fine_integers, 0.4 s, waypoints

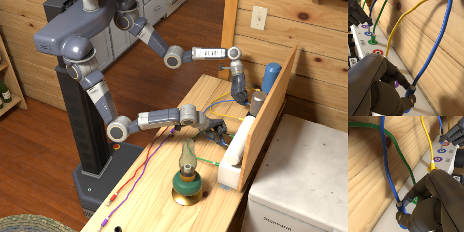R 666 -137 65, 65 -19 -74, 9 98 -17, 3, tips 16 34 124, 16 58 126, 7 45 63, -10 43 57, -22 42 51. L 708 158 66, 62 2 -79, 19 97 17, 2, tips 16 -35 124, 16 -60 125, 6 -45 63, -10 -43 57, -22 -42 51. Base. Camera 842 -1230 1235, -25 69 -68, 94 33 -1
66560,-13726,6549,241,24115,-2498,289,1575,3399,12394,1569,5840,12570,679,4536,6330,-1040,4319,5669,-2204,4172,5110,70799,15782,6559,3122,24585,1323,189,1592,-3540,12372,1573,-5985,12509,625,-4473,6317,-998,-4276,5671,-2189,-4213,5102,0,0,0

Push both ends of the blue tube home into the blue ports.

67999,-13922,6629,175,23755,-2540,0,1591,4022,12210,1661,5060,12335,676,4540,6348,-1049,4327,5677,-2158,4159,5134,72335,15586,6631,3055,24063,1267,0,1630,-4076,12213,1673,-5287,12306,608,-4479,6258,-1007,-4284,5682,-2152,-4211,5100,-2,-7,-1
